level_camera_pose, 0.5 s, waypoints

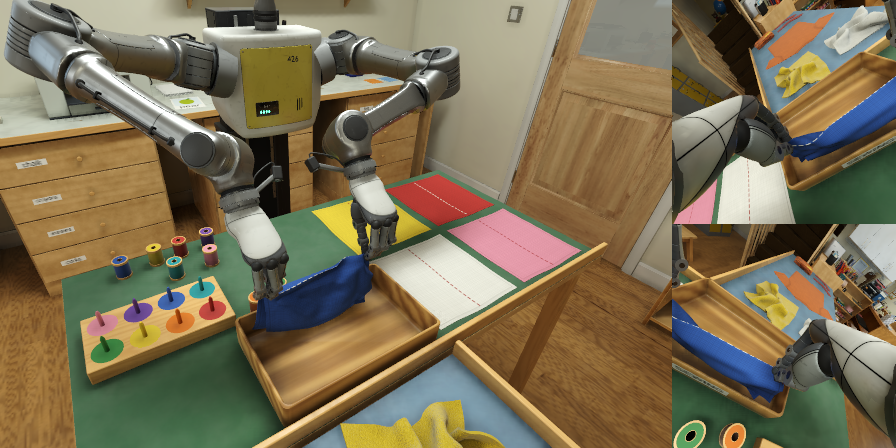R -97 463 499, 0 100 0, 54 0 -84, 0, tips 18 45 134, 25 50 134, 8 54 135, -11 51 131. L 79 463 616, 0 100 0, -54 0 84, 0, tips 19 -50 133, 23 -63 134, 8 -54 135, -11 -55 132. Base. Camera 1360, 2 55 84, 100 -4 0
R476616375500600500554500416000t500500500i500500500m500500500r500500500 L520616404500600500446500584000t500500500i500500500m500500500r500500500 B500500500

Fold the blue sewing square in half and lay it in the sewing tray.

Rt506540476i493479488m497487493r500501500 L519616405500600500446500584000t504465479i498518492m498512493r500499500
